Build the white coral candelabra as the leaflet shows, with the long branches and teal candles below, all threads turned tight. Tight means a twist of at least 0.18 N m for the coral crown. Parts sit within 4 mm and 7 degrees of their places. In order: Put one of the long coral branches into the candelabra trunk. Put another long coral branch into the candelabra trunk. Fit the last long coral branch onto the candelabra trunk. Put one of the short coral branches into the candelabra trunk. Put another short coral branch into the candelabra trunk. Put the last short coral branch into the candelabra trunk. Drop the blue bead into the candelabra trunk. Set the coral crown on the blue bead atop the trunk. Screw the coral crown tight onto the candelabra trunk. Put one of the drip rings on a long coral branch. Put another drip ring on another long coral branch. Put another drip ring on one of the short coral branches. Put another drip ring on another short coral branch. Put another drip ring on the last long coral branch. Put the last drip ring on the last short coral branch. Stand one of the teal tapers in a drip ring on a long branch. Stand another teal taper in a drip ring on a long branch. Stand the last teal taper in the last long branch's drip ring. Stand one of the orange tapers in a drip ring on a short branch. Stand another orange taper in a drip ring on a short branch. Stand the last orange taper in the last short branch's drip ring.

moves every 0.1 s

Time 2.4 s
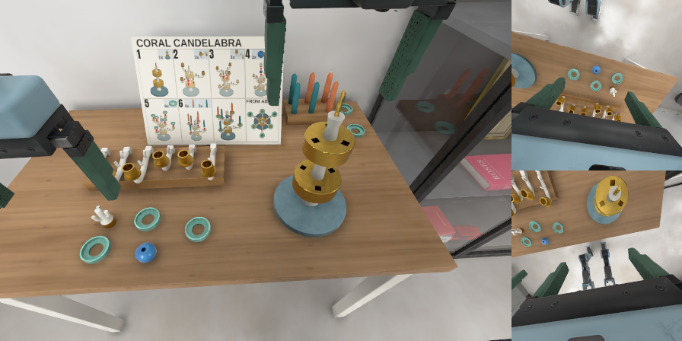C549 R519531304499600500600501508110e592496287 L445553289499600501400500492110e375512259

hold
R500498500e499503503 L500498500e500504503
R500492499e497507509 L500492500e500509508
R500485499e496507512 L500485500e501508510
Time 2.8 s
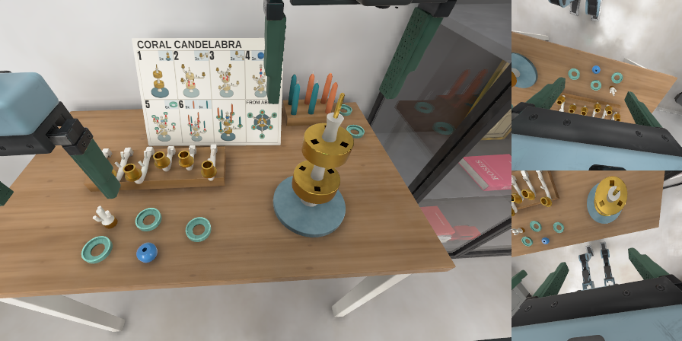C549 R519530304499600500600501508110e592500289 L445552289500600501400500493110e375516261

R500479500501500500500e494501510 L500479500501500500500e503502509
R500474500e493497508 L500475499e505499509
R500474499e493492505 L500474499e505495507
R500477499e495489503 L500477500e504491505
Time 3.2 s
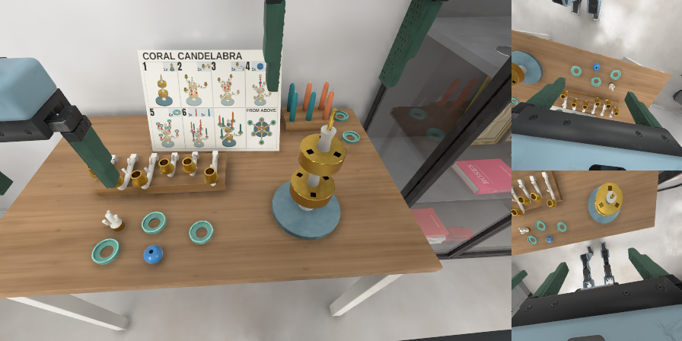C549 R519528307499600501600501508110e589507295 L445550292500600502400500492110e376524267

R500479500e496488501 L500480500e504489503
R500480500e496487500 L500480500e504488502
R500483500501500500500e497488500 L500482499e503489501
R500481499e497486499 L500481500501500500500e503487500
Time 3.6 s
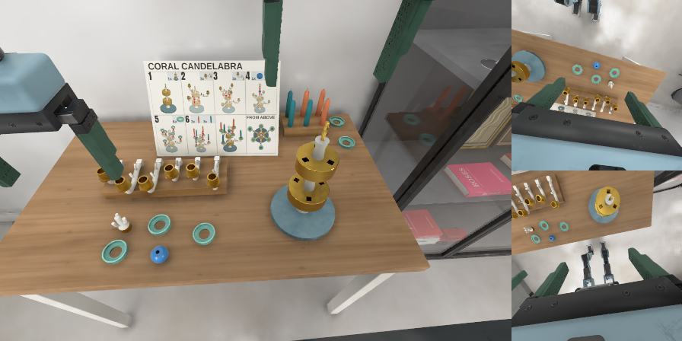C549 R519529310499600502600501508110e587511299 L444551295500600502400500492110e377529271

R500481499e497485498 L500481500e503487499
R500480500e498483496 L500480499e504487499
R500480500e499480494 L500481500e504487498
R500481500e499480493 L500481500e505487498
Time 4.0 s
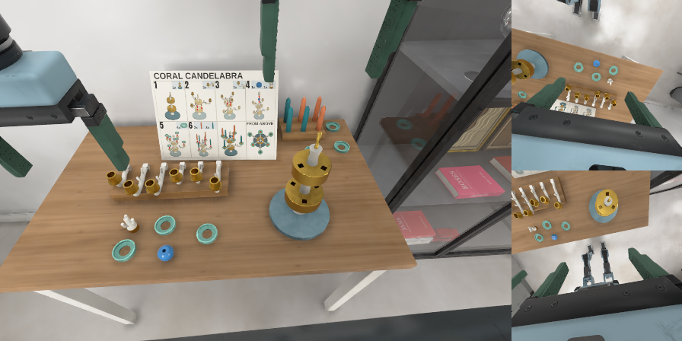C549 R518530315499600502600501508110e586514302 L444552300500600503400500493110e379533276

R500483500e499482493 L500483500e505488497
R500486501499500500500e499484493 L500485500e504487495
R500491502e499487493 L500491501499500500500e503487492
R500498503499500500500e500493495 L500498502498500500500e502492493
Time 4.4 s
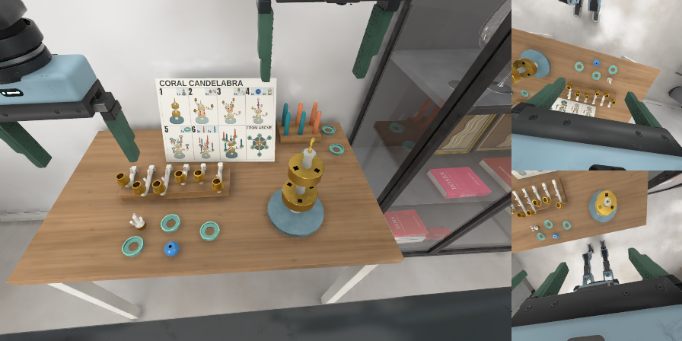C549 R518535323499600501600501508110e585517307 L444557308500600502400500493110e380538281

R500502502499500500500 L499502501
L499504500
R500499500 L500499500
hold
